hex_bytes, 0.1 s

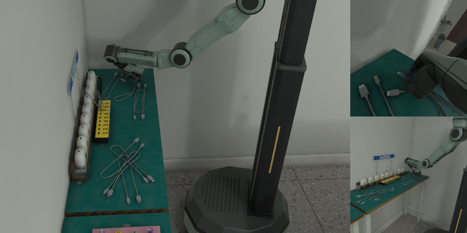R -186 1093 1970, -12 93 34, 95 0 32, 0, tips 22 47 129, 25 63 131, 8 52 83, -13 49 74. Base. Camera 1114, 2 56 83, 100 -4 0

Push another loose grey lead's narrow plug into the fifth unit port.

7FC8037EF8087FF7FFFFF8008008008008008008008017EC80080D7F0800800800
